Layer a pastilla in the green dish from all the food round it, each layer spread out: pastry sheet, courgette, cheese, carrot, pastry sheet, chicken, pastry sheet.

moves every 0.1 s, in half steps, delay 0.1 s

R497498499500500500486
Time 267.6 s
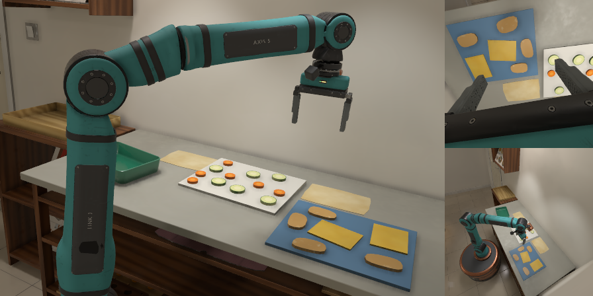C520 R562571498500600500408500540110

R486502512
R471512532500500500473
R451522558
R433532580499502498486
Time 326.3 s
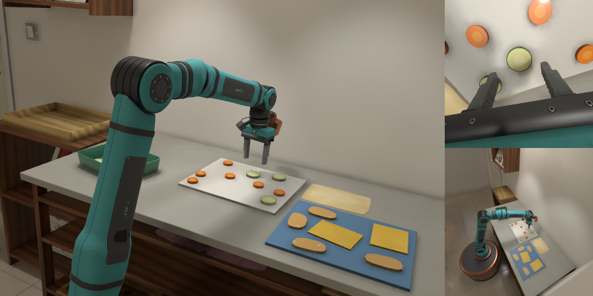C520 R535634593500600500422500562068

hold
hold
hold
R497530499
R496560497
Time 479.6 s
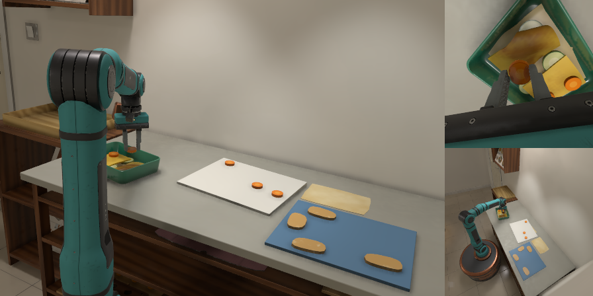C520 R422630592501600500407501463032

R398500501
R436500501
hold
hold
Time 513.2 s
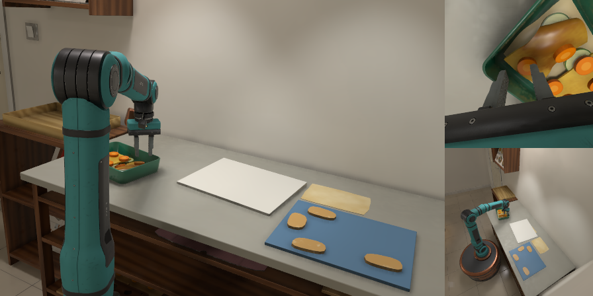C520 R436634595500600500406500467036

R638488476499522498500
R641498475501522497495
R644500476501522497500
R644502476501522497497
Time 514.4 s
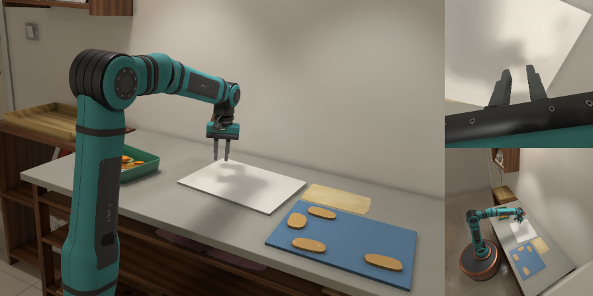C520 R510631583501600500400501506025

R643502478499522498500
R643504478499522498500
R642504476499522498500
R642502476499520498500
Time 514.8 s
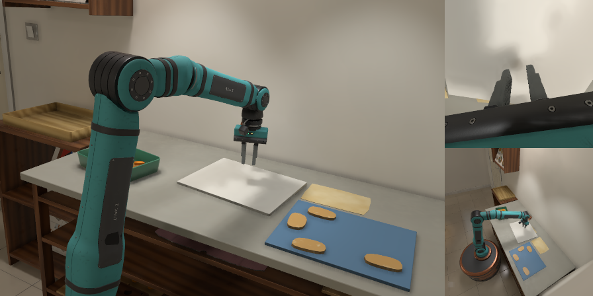C520 R531632579501600499402501518025

R642502476501520497500
R642502476500522496500
R642502476500522496500
R639502478498522496500
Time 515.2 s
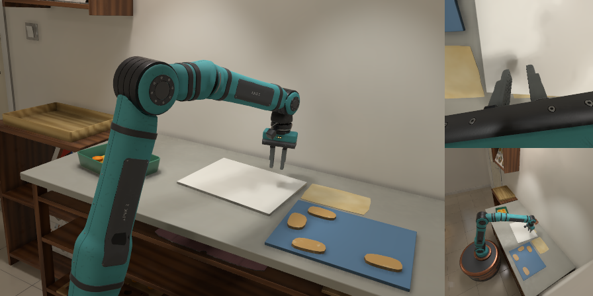C520 R555632575501600499405501530025

R624502481499522498500
R601502483499520498500
R562500490501514497500
R529498495
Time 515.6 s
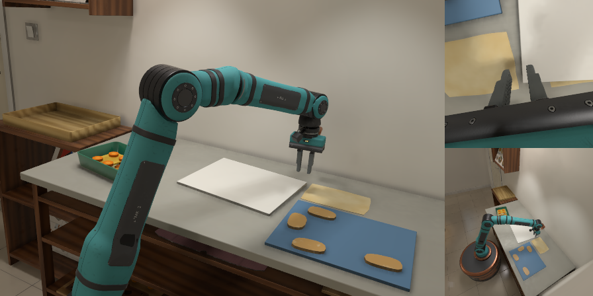C520 R579633572502600499410502543025

hold
hold
hold
hold
hold
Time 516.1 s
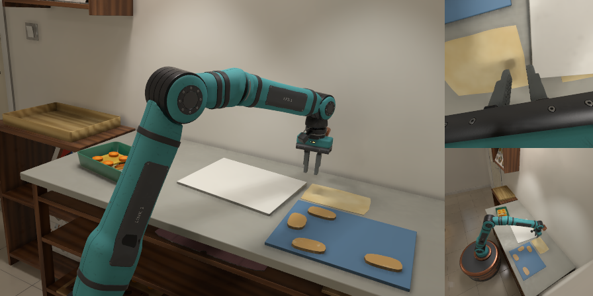C520 R581633571503600499411503545025

hold
R496496500
hold
R496496500
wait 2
R501526502501500502500
R506556504
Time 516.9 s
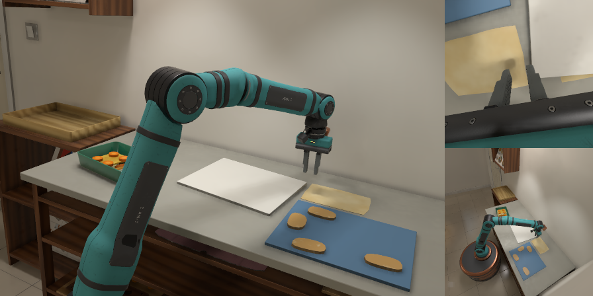C520 R581633571503600499411503545025

R506580504500498504500
R505578502500498504500
R500562500
R497542499
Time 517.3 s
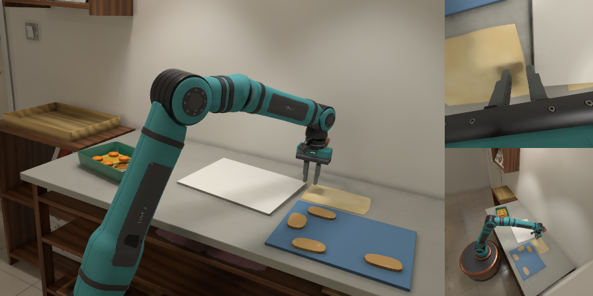C520 R582644572500600499410501544025

R492522502
R488508504
R487500504
R487496504
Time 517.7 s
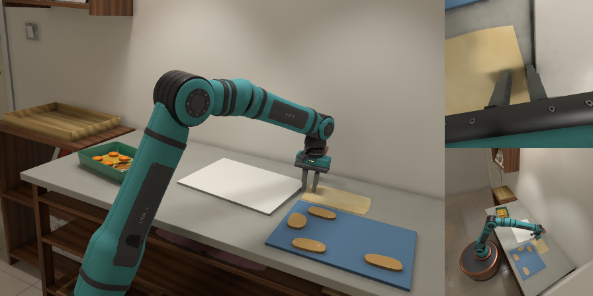C520 R581650573500600499410500544025

R492496502
R497496499
R501496497
hold
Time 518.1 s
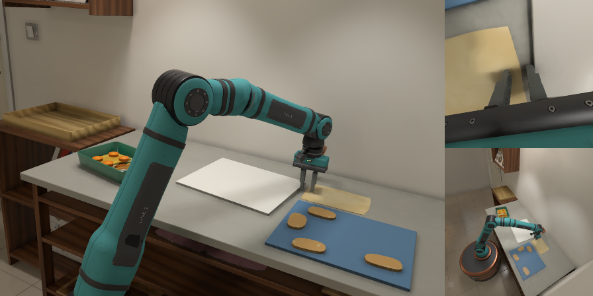C520 R580650573500600499410500544025

hold
hold
R499502498501500497500
R502508499500500496500
R502508499500500496500
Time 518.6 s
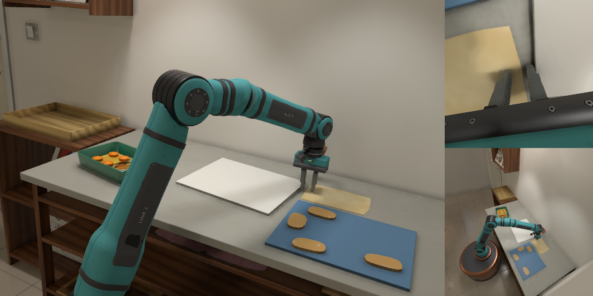C520 R581650573500600499410500544025

hold
R497502499
hold
hold
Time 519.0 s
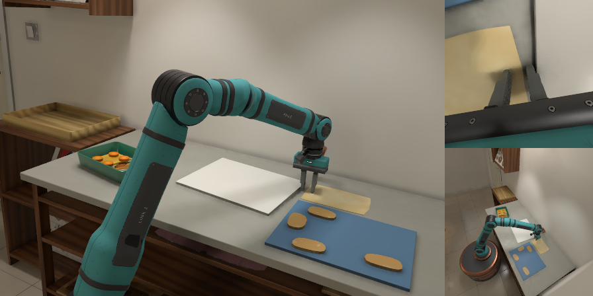C520 R581651573502600499410502544025

R501502497499500498491
R503502496
R504502496499500498492
R506502495499500498500
R508502494498500496495
